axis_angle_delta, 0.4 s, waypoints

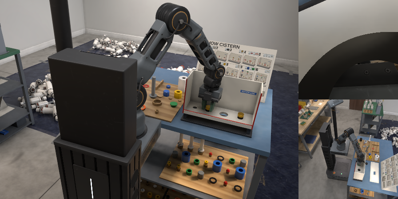R 375 -273 81, 0 0 -100, -17 -99 0, 27. Base. Camera -730 -365 701, 83 29 -48, 35 -94 3

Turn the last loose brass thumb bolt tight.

position: 0.1 0.2 0.0; rotation: 0.00 0.00 -1.00 21.0; gripper: 0.0
